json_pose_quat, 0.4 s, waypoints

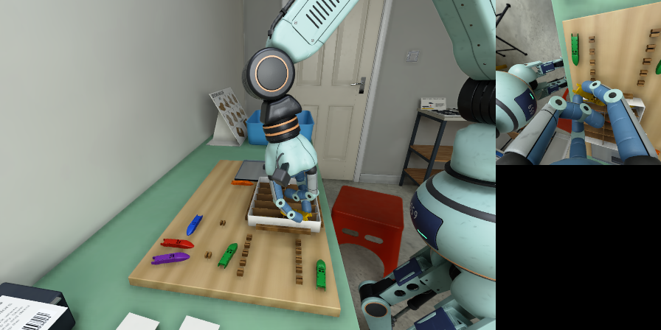R 361 203 929, -30 0 -95, 80 -55 -25, 23, tips 0 27 106, 14 7 150, -14 7 150. Base. Camera 378 592 1181, 21 -90 -39, -97 -22 -2
{"arm": {"position": [0.361, 0.203, 0.929], "rotation": [0.071, -0.870, -0.469, 0.136], "gripper": 0.023, "thumb": [0.000, 0.027, 0.106], "index": [0.014, 0.007, 0.150], "middle": [-0.014, 0.007, 0.150]}, "base": [0.000, 0.000, 0.000]}

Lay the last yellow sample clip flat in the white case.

{"arm": {"position": [0.348, 0.128, 0.920], "rotation": [0.164, -0.694, -0.677, 0.182], "gripper": 0.008, "thumb": [0.000, 0.027, 0.105], "index": [0.008, 0.006, 0.148], "middle": [-0.007, 0.006, 0.148]}}
